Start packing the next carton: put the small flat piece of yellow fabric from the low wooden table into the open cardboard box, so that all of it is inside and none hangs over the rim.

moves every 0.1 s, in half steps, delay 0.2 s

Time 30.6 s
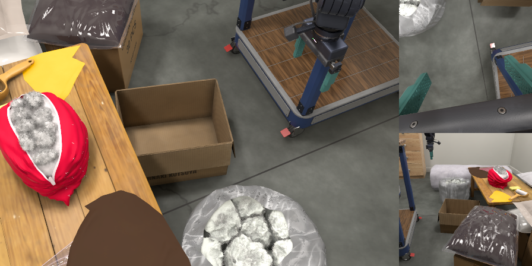C557 R576691421500600500458500591110e584514461

hold
R488500505
R471502509
R440506518
R411510527
R387512536
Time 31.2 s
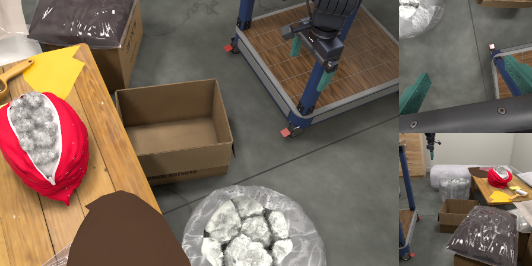C557 R571692422500600500458500591110e580514462

R374512539500500500495
R370512540
R368514541500500500495
R367514543
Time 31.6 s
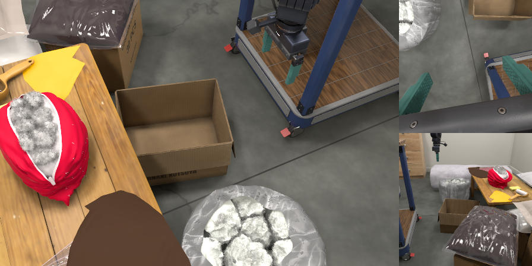C557 R553693428500600500458500591105e568515465

R367514543500500500494
R368512541
R368514541500500500495
R369514543
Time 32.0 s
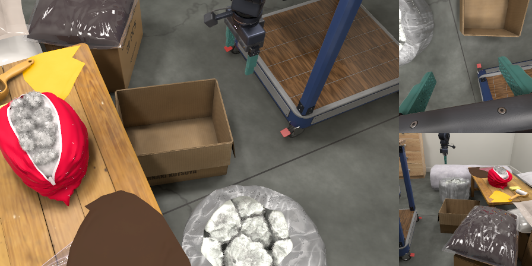C557 R530696436500600500458500591094e550518471

R368514541500500500494
R370512540
R367512540498500501494
R368514541
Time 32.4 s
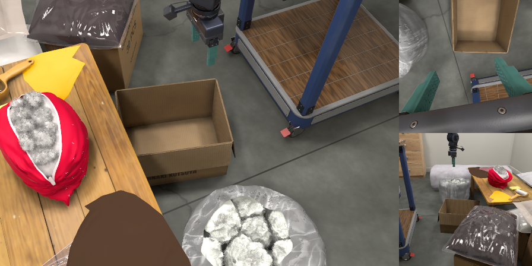C557 R507698443501600500458500591083e533522480

R368514541500500500495
R368514541
R368514541500500500496
R368514541e426540561
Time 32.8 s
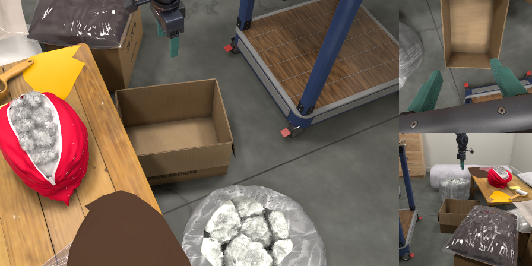C557 R481701452501600500458500591072e515529493

R368516541500500503497e429544561
R368520541e432550559
R371524542e437556555
R371530542500500500500e438564551
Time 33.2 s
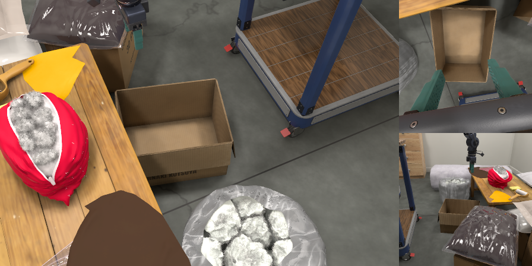C557 R458704460500600500457500591065e502536504

R373536540
R376546538
R380554537
R386564535
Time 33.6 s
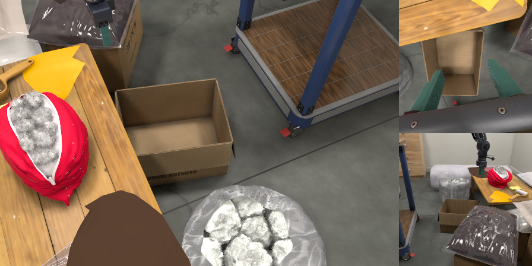C557 R438709466500600500457500591065e494545511

R393570534
R414568527
R437556521
R462536513
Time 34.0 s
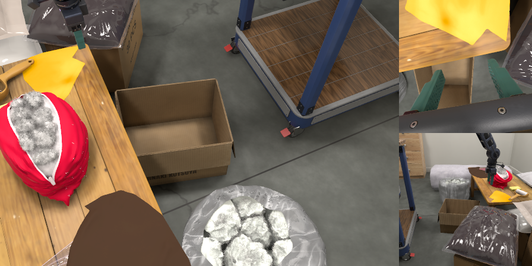C557 R417722473501600500458500591065e483567519

R481518505
hold
hold
hold
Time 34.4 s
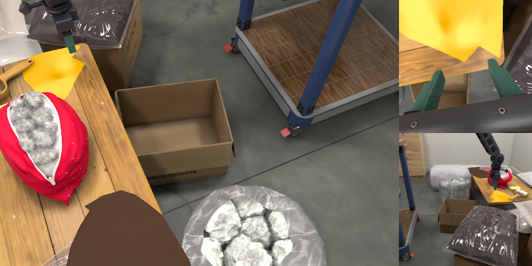C557 R412727475500600500458500591065e482574520

R489512493
R474528485
R457550473
R445564465
R444576463
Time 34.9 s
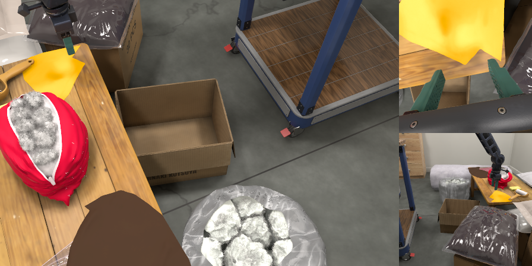C557 R409730474500600500457500591065e481582519

R449582470
R465572480
R479556487
R489540493
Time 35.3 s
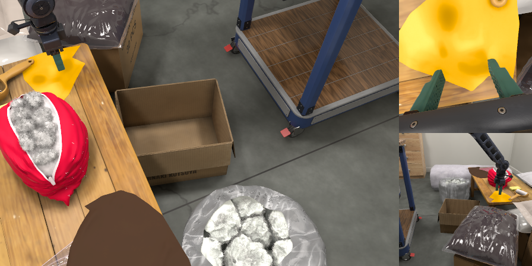C557 R400743468501600500457500591065e483607516

R495530497
R497518500
hold
R501512502
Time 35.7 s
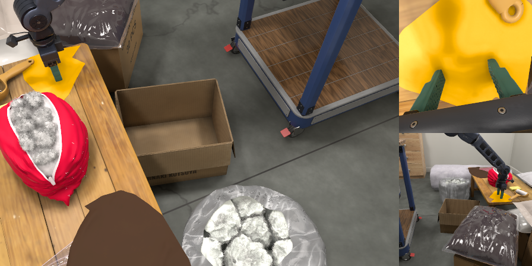C557 R397749467500600500458500591065e484615516

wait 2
R503512500500500500490
R503512500500500500490
R501512502500500500490
hold
R503512500500500500490
R503512500500500500490
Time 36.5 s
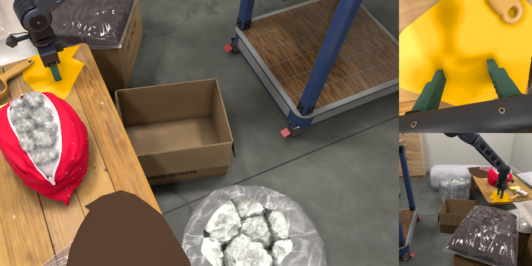C557 R397749466500600500458500591055e484615516

R503512500500500500490
R504512502500500500490
R504512502500500500490
R504512502500500500490
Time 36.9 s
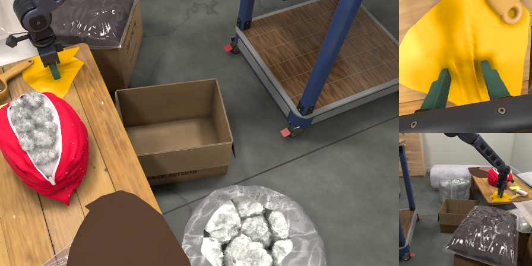C557 R397749466500600500458500591046e484615516

hold
R504512502500500500490
R504512502500500500490
R503512503500500500490
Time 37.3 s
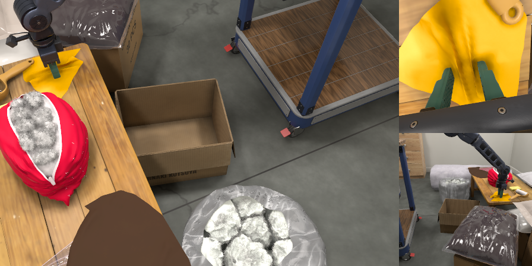C557 R397749466500600500458500591028e484615516

R503512500502500499490
R503512500502500499490
hold
R503512503500500500491
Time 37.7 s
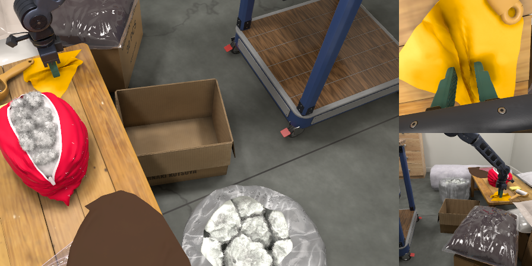C557 R397749466500600500458500591022e484615516

R503512503500500500491
R503512503500500500495
R503512503500500500495
R503512503500500500495
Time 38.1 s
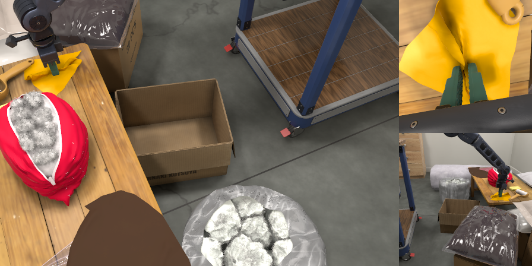C557 R397749466500600500458500591010e484615516

hold
R504512502502500499495
R504504502502500499495
R504488502
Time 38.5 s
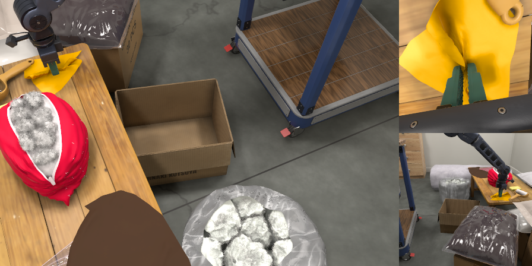C557 R397749466500600500458500591009e484615516

R506464501
R507432499
R514406499
R524388498
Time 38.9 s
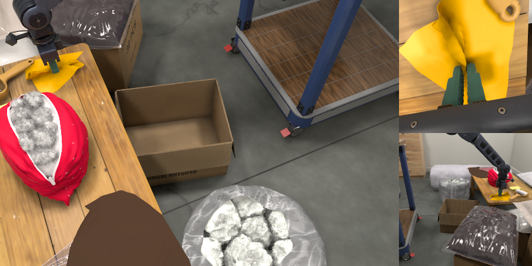C557 R398746467500600500458500591007e484612516

R537386498
R544390497
R544408497
R537428498
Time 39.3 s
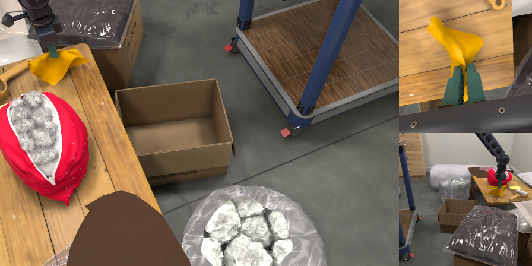C557 R403725466500600500458500591007e483582516

R527456498
hold
hold
R501500502
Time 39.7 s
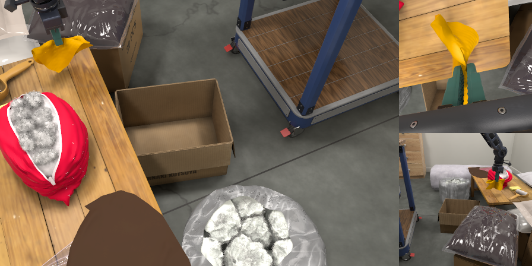C557 R409715465500600500458500591007e484570515

hold
hold
hold
hold
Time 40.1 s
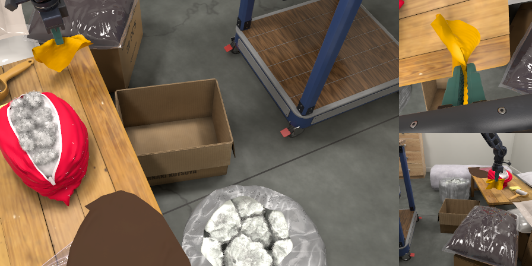C557 R409715466500600500458500591007e484570515

hold
R517504499e499492506
R539510497500502500500e504484499
R570520494e511470488
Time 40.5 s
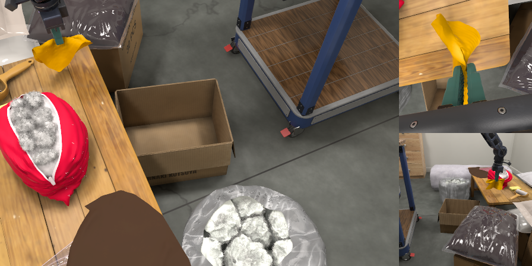C557 R409715466500600500458500591007e484570515

R595526489e520464473
R613534489500502500500e526462466
R623538492500504500500e529464460
R626538489e533470455
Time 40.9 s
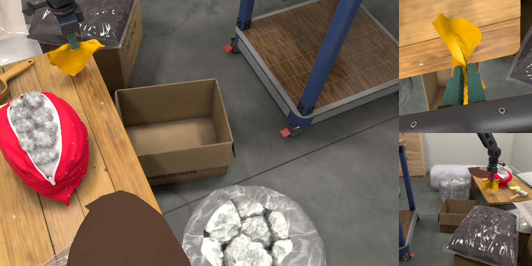C557 R424720464500600500459500591007e487564512

R627542491499504498500e533478452
R623546489499504498500e534490446
R620554492500504500500e534502444
R615564491500504500500e532516442
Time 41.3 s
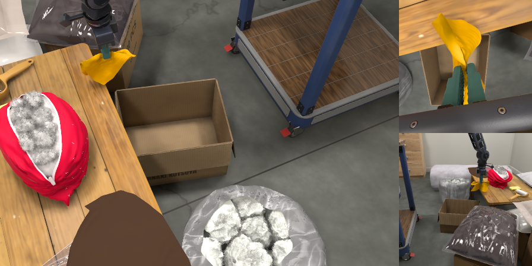C557 R443726462500600500461500592007e491560506

R610574492500504500500e531532440
R600582492500504500500
R595592492500504500500
R583602494500504500500
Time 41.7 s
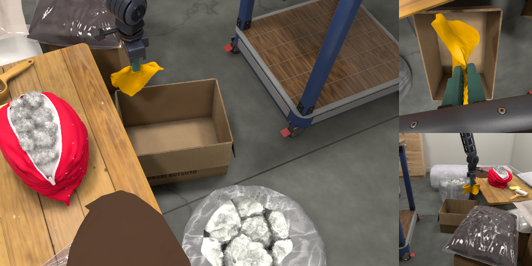C557 R466739460500600500463500593007e498564493

R573610494500504500500
R559616496500504500500
R549622496
R536626496500502500500
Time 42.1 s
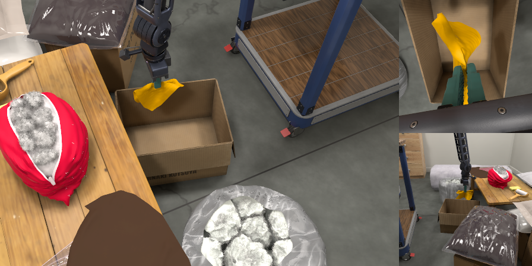C557 R479758459500600500466500594007e503579484

R527630498500502500500
R516630500
R510632500498502501500
R503632500
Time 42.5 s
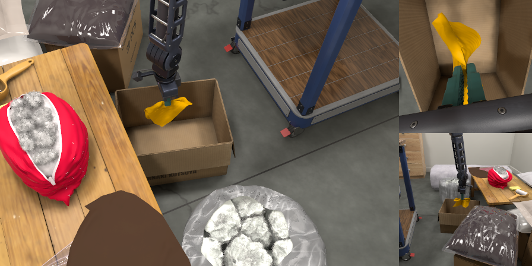C557 R484781458501600501467500594007e505601480

R502632499
R500632500
R500632500
R501630502
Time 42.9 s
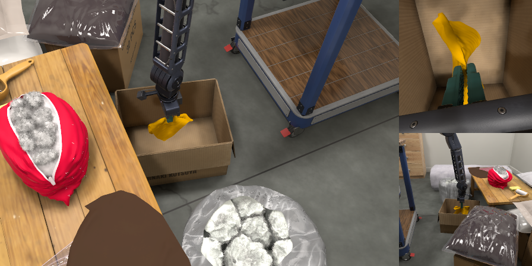C557 R485805458500600500467500595007e508625483

R500626500
R500612500
R500594500
R500572500
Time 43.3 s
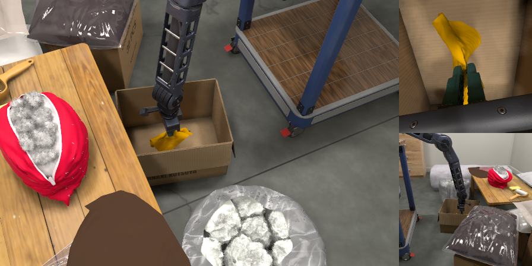C557 R485827458500600500468500595007e515651489

R500554500e540570517
R500532500e534544503
hold
hold
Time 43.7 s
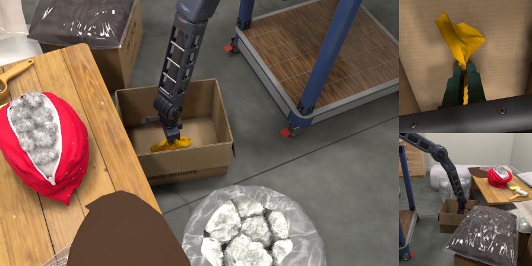C557 R485838458500600500467500595007e522664493

hold
R500500500
hold
R500500500500500500540
R500500500500500500540
R500500500500500500540
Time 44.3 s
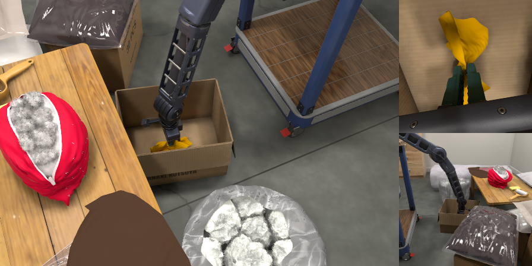C557 R485838458500600500467500595007e522665493

R500500500500500500536
hold
hold
R500494500
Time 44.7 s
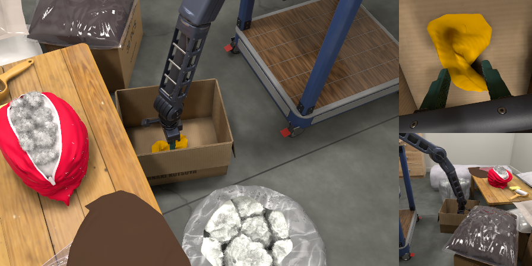C557 R485838458500600500467500595047e522665493

R500480500
R499456498
R499426498
R499402498500500500505
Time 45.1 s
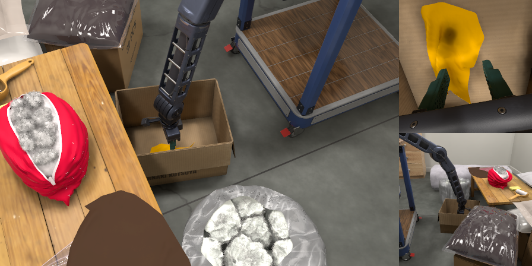C557 R485837458500600500467500595050e522664492

R500386500
R500380500502500499513
R500376500
R500376500502500499515
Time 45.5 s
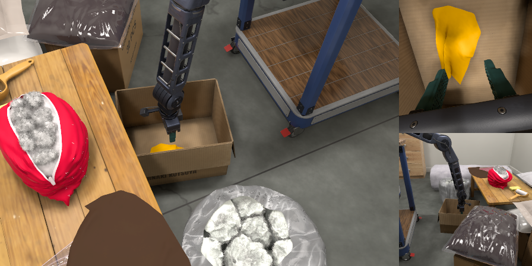C557 R485817458499600499467500595068e513639484

R500376500
R500376500502500499514
R500376500
R500380500502500499511
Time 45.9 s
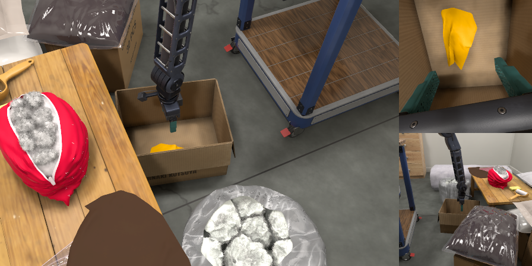C557 R485798458500600500467500595093e509621480

R500386500
R500400500
R500422500
R501448502
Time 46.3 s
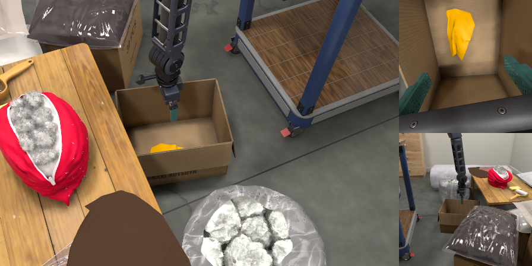C557 R485775458500600500467500595109e507594478

hold
R500490500
hold
hold
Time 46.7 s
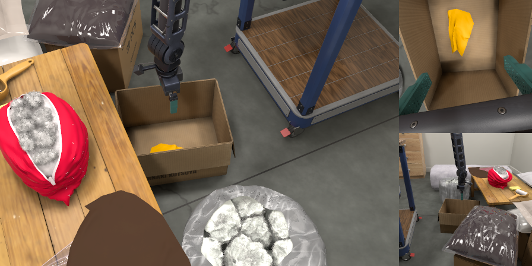C557 R485768458500600500467500595109e507588478

hold
hold
hold
hold
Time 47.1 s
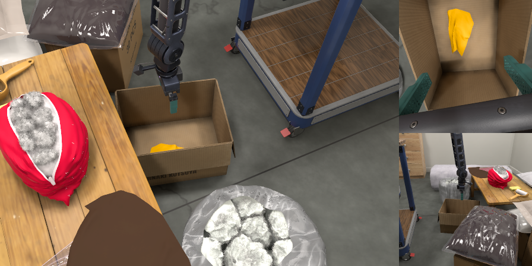C557 R485768458500600500467500595109e507588478

hold
hold
hold
hold
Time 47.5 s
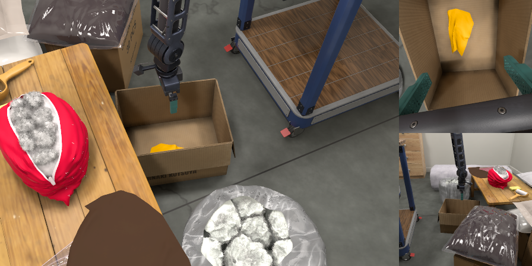C557 R485768458500600500467500595109e507588478

done
